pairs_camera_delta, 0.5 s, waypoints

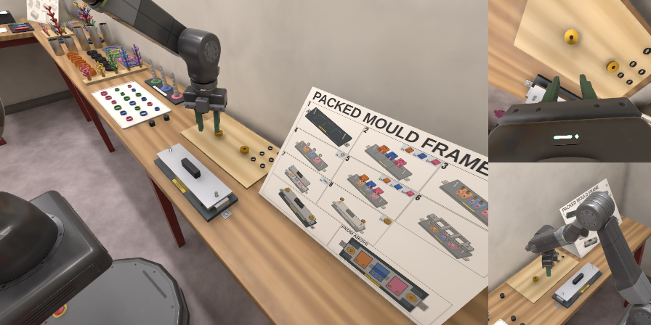R -108 -108 672, -3 72 69, 99 11 -8, 39. Camera 482, 2 -72 -69

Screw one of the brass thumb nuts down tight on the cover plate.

position x=+15 y=-31 z=+57 rotation rx=+0.7 ry=-12.7 rz=-13.0
